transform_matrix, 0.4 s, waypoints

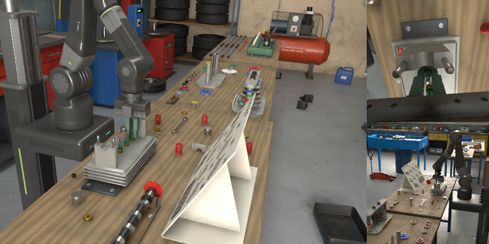R 357 -106 905, 0 0 -100, 100 1 0, 13. Base. Camera 797 -1052 1400, -25 88 -40, 96 29 5
matrix: -0.009 1.000 -0.001 0.357 1.000 0.009 0.003 -0.106 0.003 -0.001 -1.000 0.905; gripper: 0.013
base: 0.000 0.000 0.000

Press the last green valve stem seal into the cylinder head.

matrix: -0.009 1.000 -0.001 0.357 1.000 0.009 0.002 -0.106 0.002 -0.001 -1.000 0.891; gripper: 0.000
